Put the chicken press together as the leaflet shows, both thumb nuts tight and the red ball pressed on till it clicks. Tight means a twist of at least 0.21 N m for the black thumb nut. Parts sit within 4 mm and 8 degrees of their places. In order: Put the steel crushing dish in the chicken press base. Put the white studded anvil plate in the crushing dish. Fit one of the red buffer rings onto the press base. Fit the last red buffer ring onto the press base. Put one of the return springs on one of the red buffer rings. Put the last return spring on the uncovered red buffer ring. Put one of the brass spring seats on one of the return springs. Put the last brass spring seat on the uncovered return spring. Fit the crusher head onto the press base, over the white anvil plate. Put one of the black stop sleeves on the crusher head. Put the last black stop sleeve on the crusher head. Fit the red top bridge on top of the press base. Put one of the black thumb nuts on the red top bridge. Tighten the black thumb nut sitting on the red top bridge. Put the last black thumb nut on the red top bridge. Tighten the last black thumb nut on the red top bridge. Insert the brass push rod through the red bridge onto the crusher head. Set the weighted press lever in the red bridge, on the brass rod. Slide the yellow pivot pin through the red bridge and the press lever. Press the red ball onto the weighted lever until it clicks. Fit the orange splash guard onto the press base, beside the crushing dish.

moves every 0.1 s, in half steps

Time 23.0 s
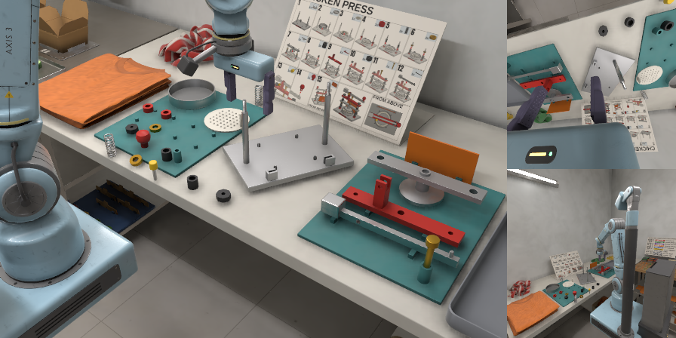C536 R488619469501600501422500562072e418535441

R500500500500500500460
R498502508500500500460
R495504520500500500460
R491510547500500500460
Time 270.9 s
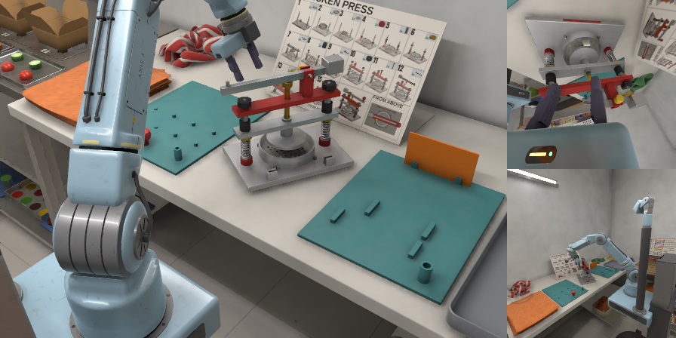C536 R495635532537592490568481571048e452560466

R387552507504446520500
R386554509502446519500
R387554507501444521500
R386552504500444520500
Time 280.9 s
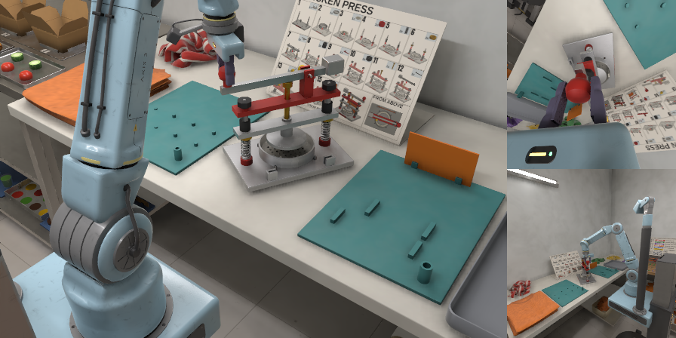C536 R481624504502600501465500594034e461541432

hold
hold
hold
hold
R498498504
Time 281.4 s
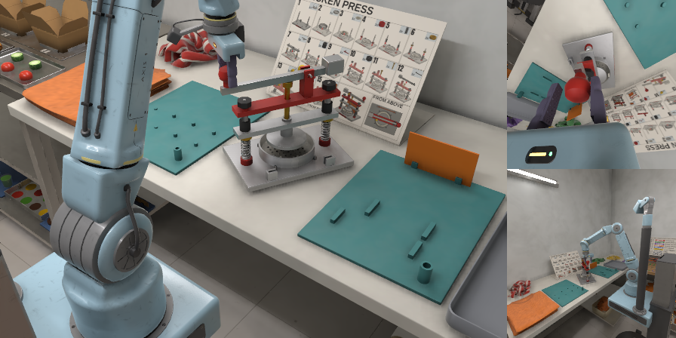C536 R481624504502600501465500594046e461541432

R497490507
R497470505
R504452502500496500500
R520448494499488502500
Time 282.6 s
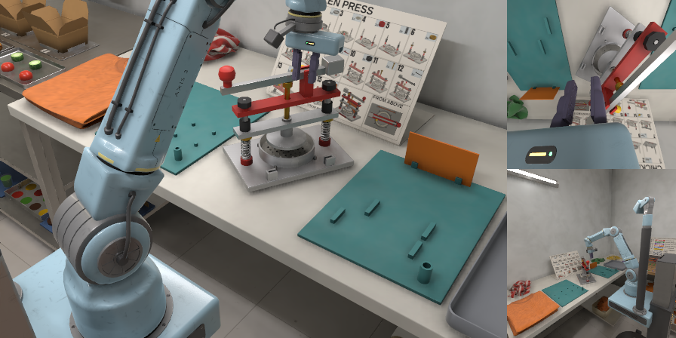C536 R518622493493599487412500547022e483549432

R608546466488440503500
R609546465486440502500
R609546465487442500500
R611548466487440500500
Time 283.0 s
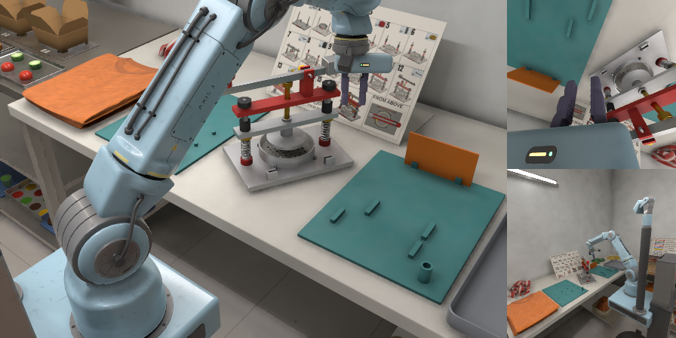C536 R545633485501597474400500498022e496559436

R611546466487440499500
R612546468488440497500
R609544469489442495500
R614546469488440492500
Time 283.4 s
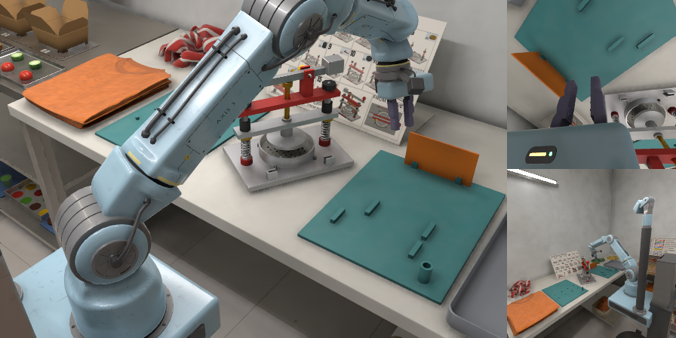C536 R570643478516594468411500455022e508569437

R611544470489442490500
R600540474491446491500e543540484
R589534480493452492500e540536481
R564524486496466494500
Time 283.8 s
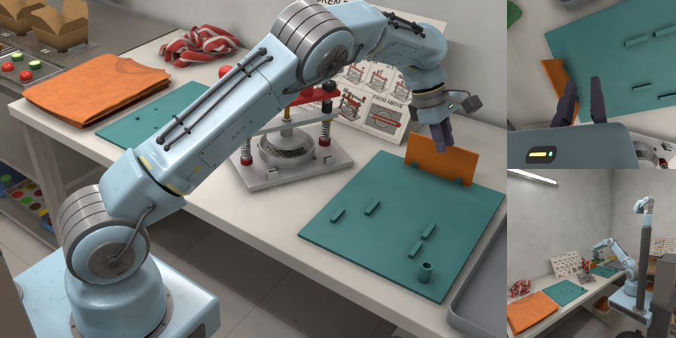C536 R589651472531590470431499427022e517579435

R536514493498480495500
R516504499500490496500
hold
R500500500
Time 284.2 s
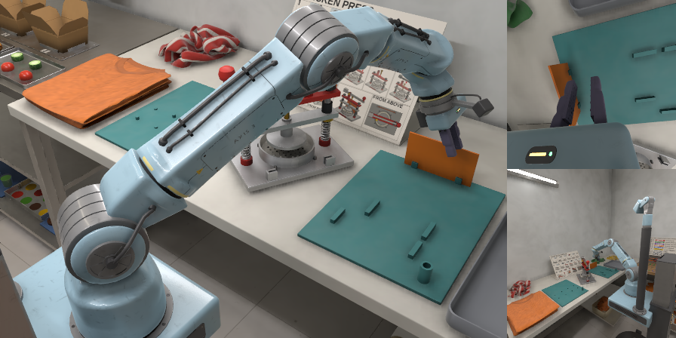C536 R594653471536589473439500421022e519581434

hold
hold
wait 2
R508504512
R516506523
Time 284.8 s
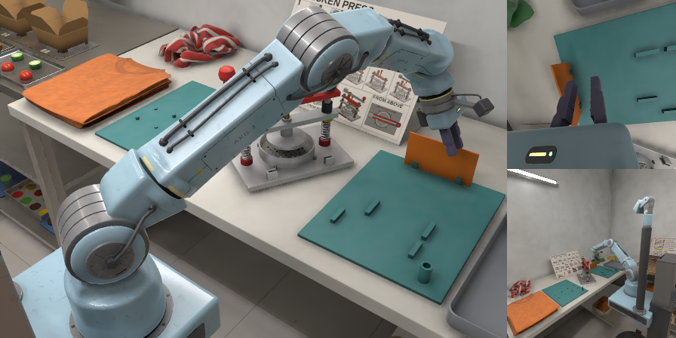C536 R595653472536589473439501421022e519582434

R524510533
R530510540
R531512543
R528516539501498498500
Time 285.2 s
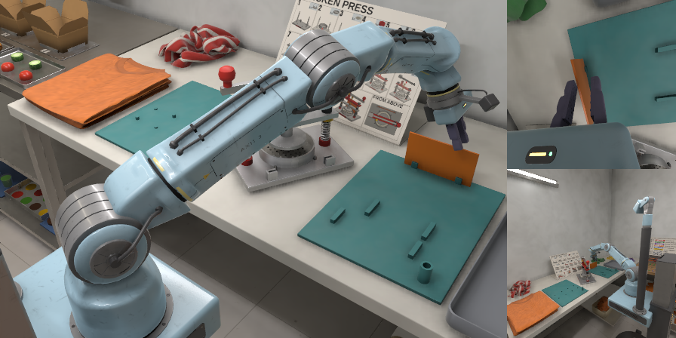C536 R602656481536589473439501421022e522593442

R518522524
R508530510
R503534503
R503532503
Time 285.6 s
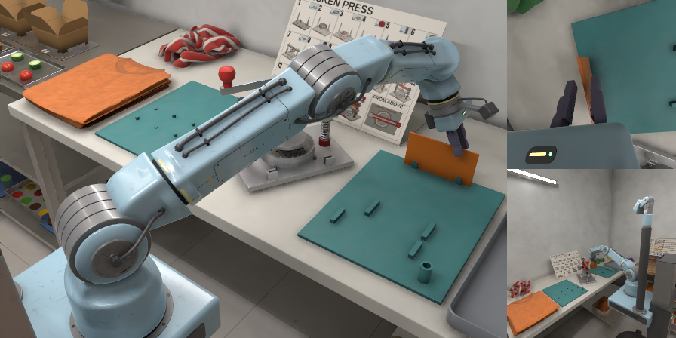C536 R603662484536589473439501421022e523601446

R504520506
R507510510
hold
hold
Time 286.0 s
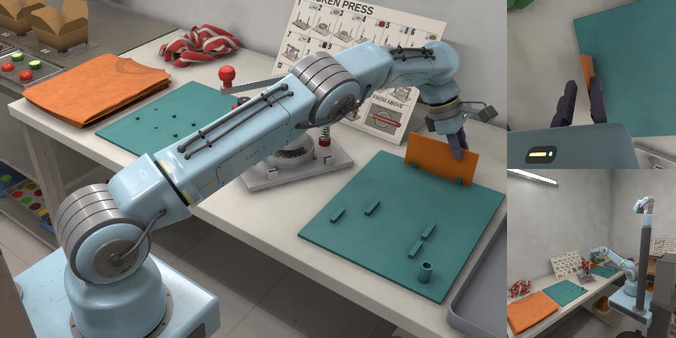C536 R604664485537589473439501421022e524604447

R500500500
R500500500500500500478
hold
hold
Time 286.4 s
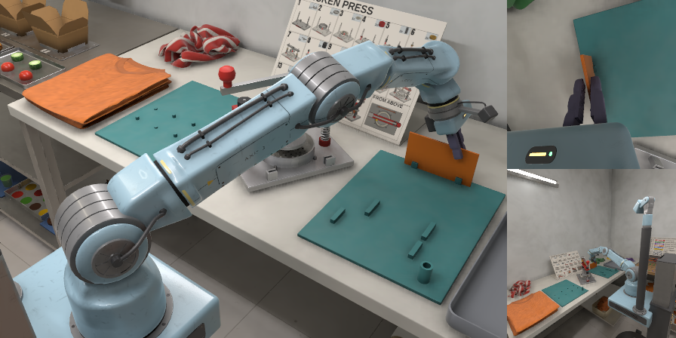C536 R604664485537589473439501421010e524604447

hold
hold
hold
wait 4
R503500499
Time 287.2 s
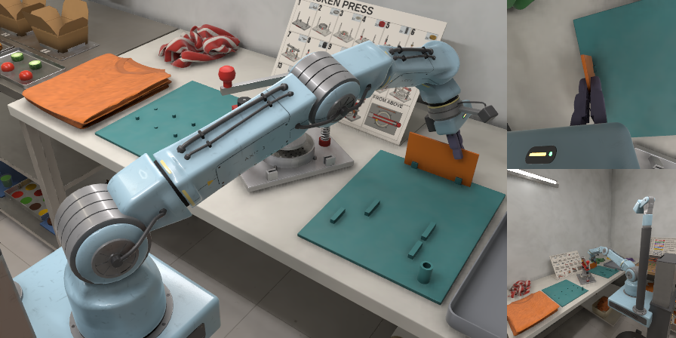C536 R604664485537589474439501421003e524604447

hold
hold
hold
R500488500
R500474500500502500500
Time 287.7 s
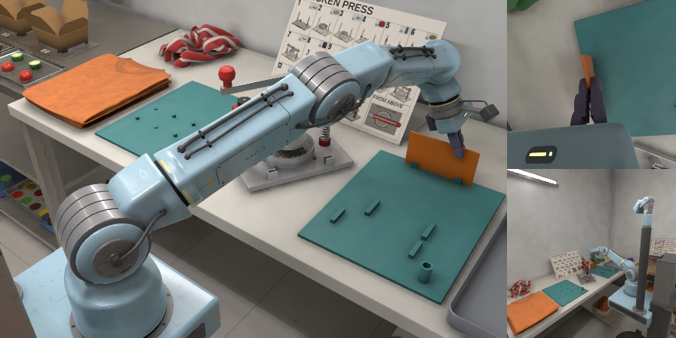C536 R605663485537589473439501421003e524604447

R494460499500506500500
R483456499500512500500
R458464496500528500500
R427476495500548500500
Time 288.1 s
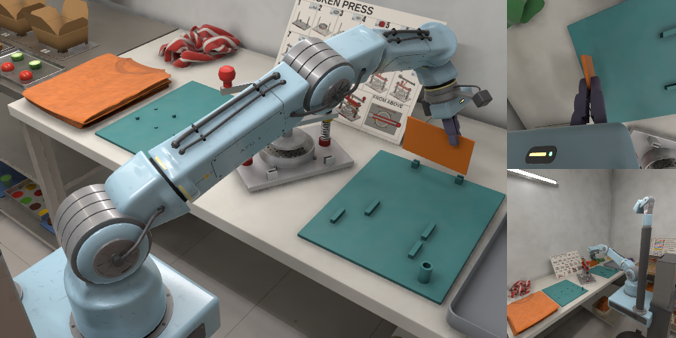C536 R598655484532589468427502432003e521599448

R401486494497566501500
R384490493499576502500e468452507
R376492491499582502500e469450501
R374492490499584502500e470452497
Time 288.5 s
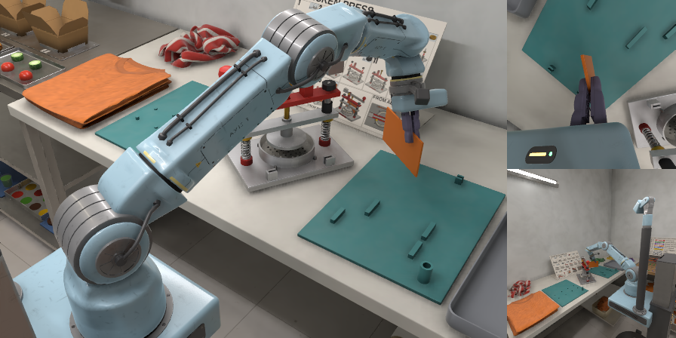C536 R573653482509589456402501482003e514587449

R372494496499584502500
R374494496499582502500
R374494496500584500500
R375494499500582500500
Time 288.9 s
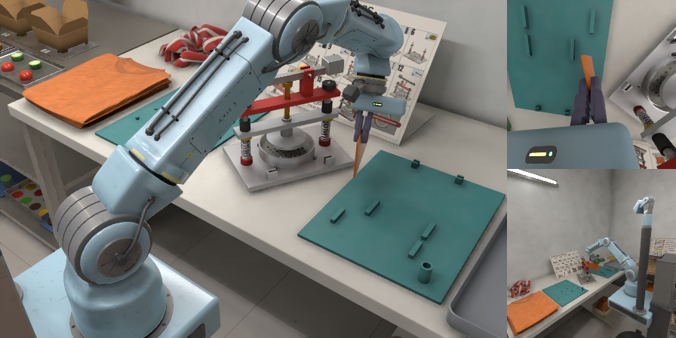C536 R546652482482590459409501542003e507576446

R375496499501584503500
R378498501501582503500
R391502502502574501500
R404508502500564500500
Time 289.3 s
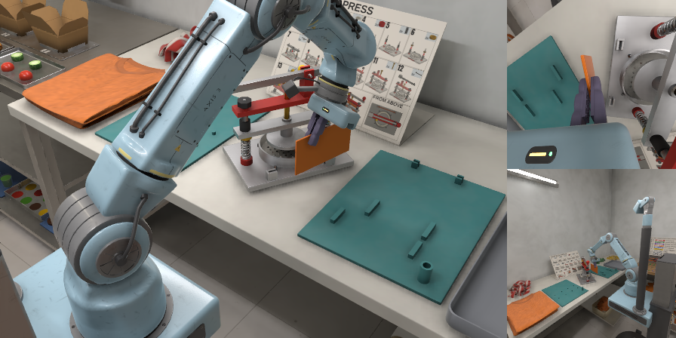C536 R521652482462590477447500585003e499564440

R431510501500548500500
R462508502502528501500
R483504503502514501500
R496502500500504500500
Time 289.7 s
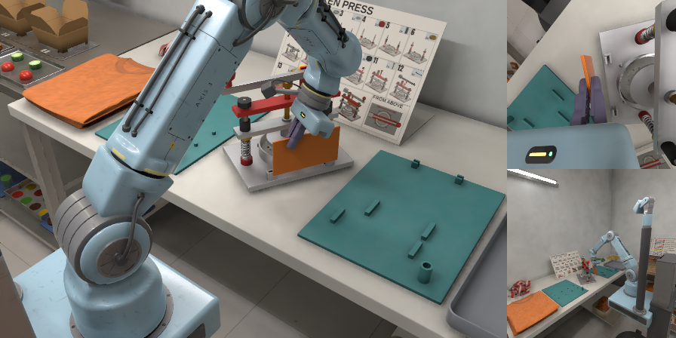C536 R513653482458589485464499593003e495559438

hold
hold
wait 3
R498504514499498502500
R494506526497496505500
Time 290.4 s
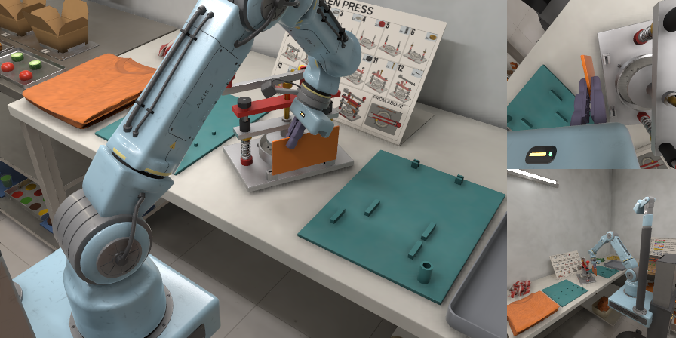C536 R513654484457589484463499593003e496560439

R495508531497494505500
R496508527499494506500
R498508519
R499508511499498502500
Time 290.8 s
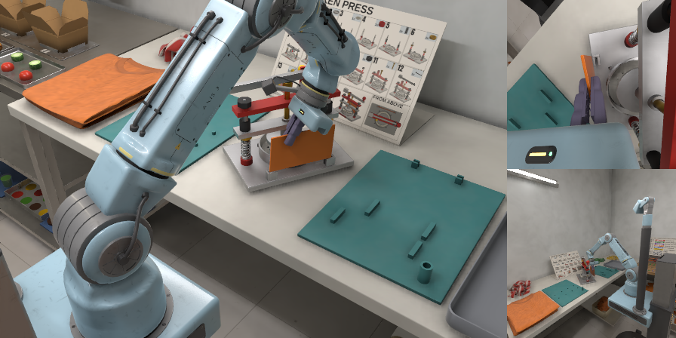C536 R512656489454587481460499592003e498564443

R497506505
R497504505
R499504506499498502500
R499506506500498500500
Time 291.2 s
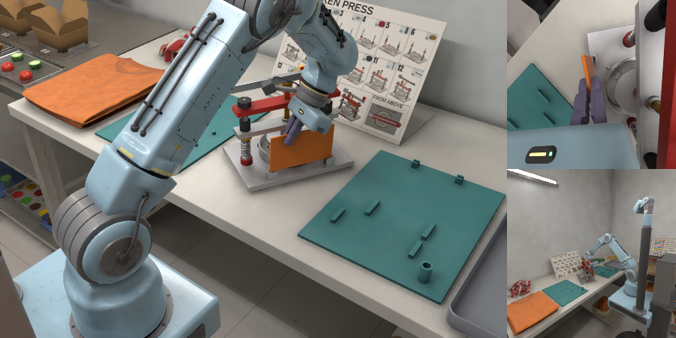C536 R512656490455587481459499591003e498565445

R502506505501500498500
R503506503503504497500
R502506505503508497500
R499506506502510496500
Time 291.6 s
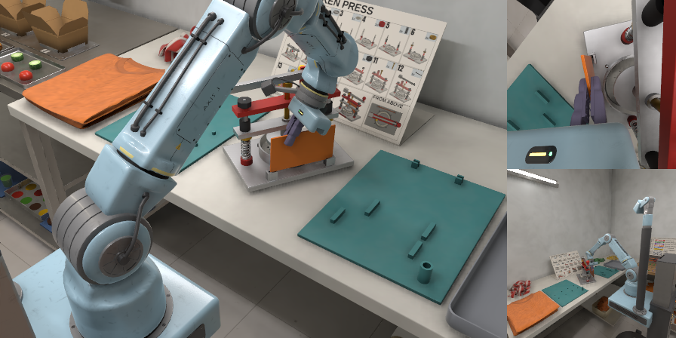C536 R513657491455588483463499593003e498566445

R497506505502508496500
R497506503503506499500
R497504501503502497500e503498493
R496504498502498496500
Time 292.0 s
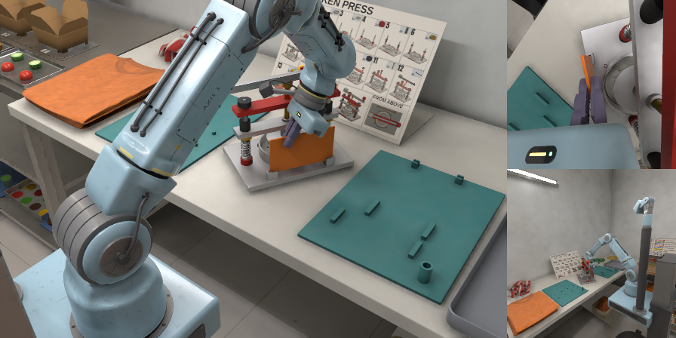C536 R512659491457589485465500594003e498565444

R499502497
R499500497503498499500
hold
R500500500500500500500
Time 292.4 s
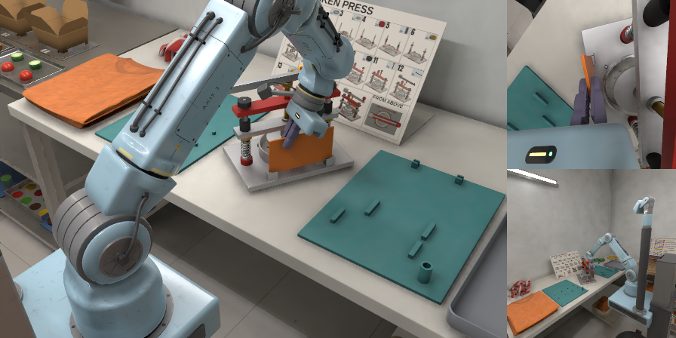C536 R512659491458589485464499593003e498565444

hold
R502506501
R500510500
R500514500
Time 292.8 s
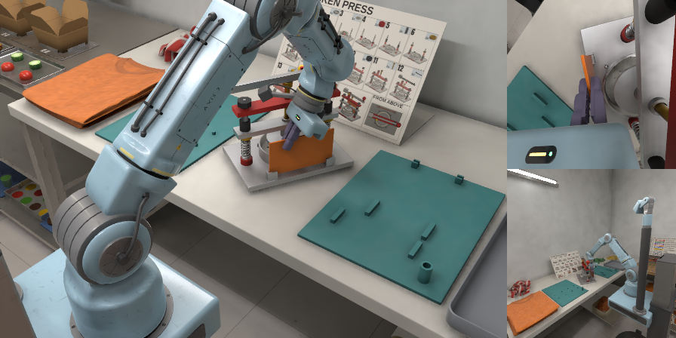C536 R512660491458589485464499593003e498565444

R500514500
hold
hold
hold
R500500500500500500514
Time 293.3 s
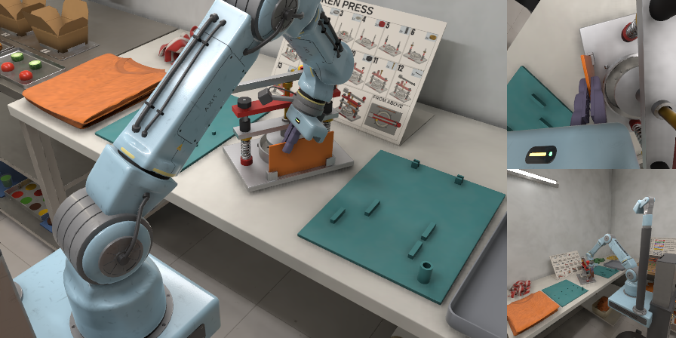C536 R512662491458589485464499593003e499566445

R500500500500500500508
hold
hold
hold
hold
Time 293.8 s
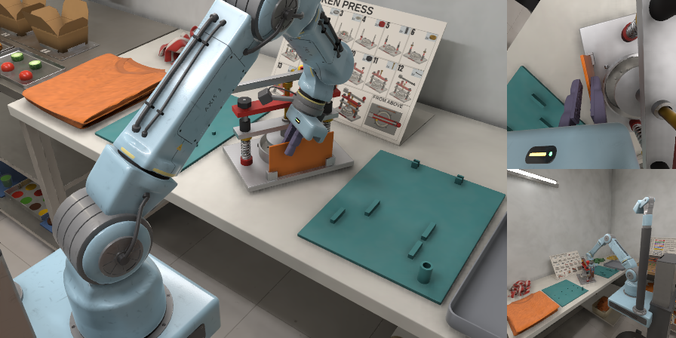C536 R512662491458589485464499593014e499566445

R499490502
R498476504
R499454497
R500434487
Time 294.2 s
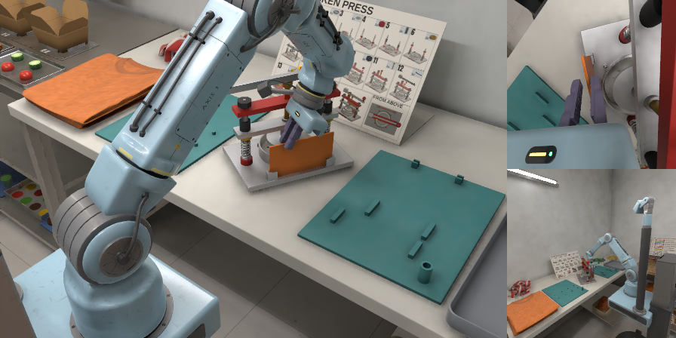C536 R512656491458589485464499593014e497564443

R499424460
R498424437500500500536
R499424427
R497430430
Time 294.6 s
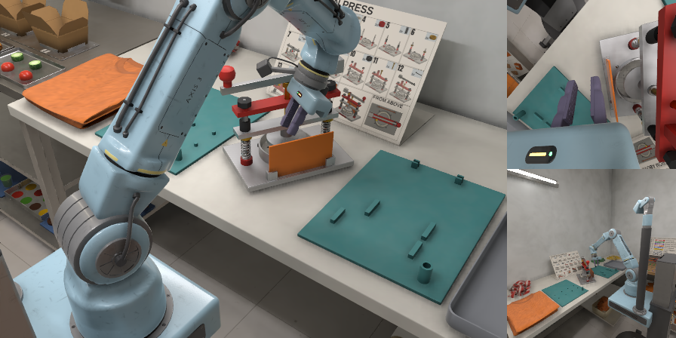C536 R511639479458590485465499593027e489552432

R499450451
R498470471
R500488487
hold
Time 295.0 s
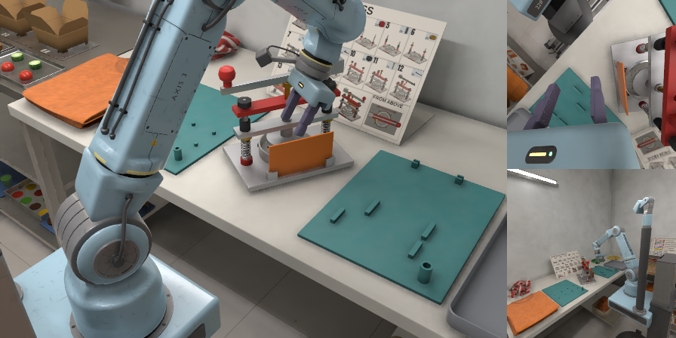C536 R511632471458590485464499593050e485548426

hold
hold
hold
hold
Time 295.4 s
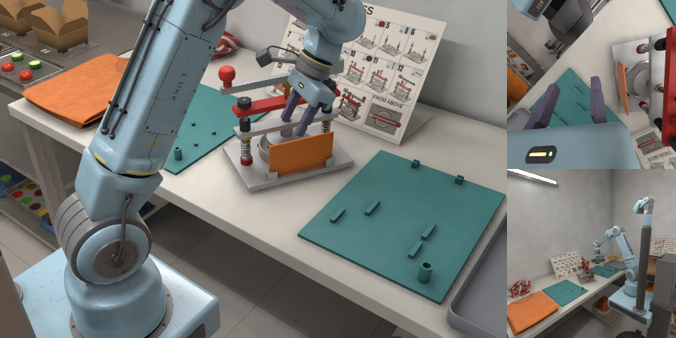C536 R511632471458589485464499593050e485548426

hold
hold
hold
hold
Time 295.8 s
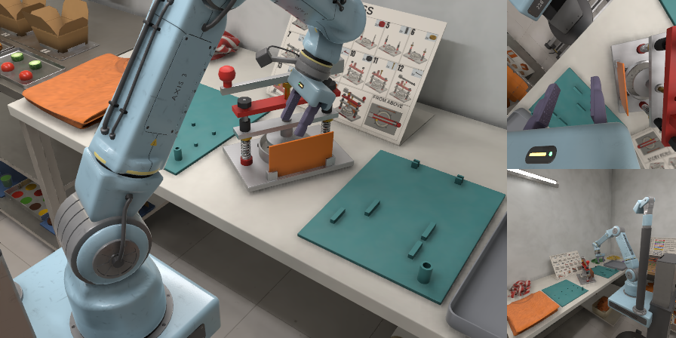C536 R511632471458589485464499593050e485548426

hold
hold
hold
hold
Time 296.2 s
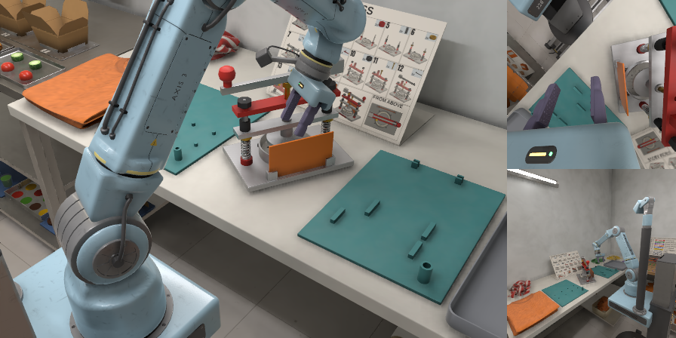C536 R511632471458589485464499593050e485548426

done
